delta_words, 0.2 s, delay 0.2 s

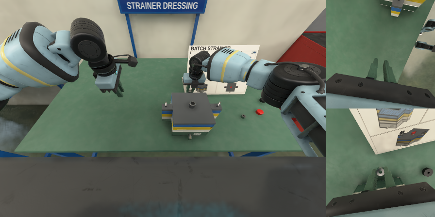R 166 484 480, 0 100 9, 100 0 1, 20. L -175 323 314, 1 99 15, 1 15 -99, 16. Base. Head 0 54. Camera 568, 0 81 58, 100 0 0

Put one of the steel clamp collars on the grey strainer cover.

R left 10 up 57 near 10 tipaway 0 close 7 L right 0 E500500
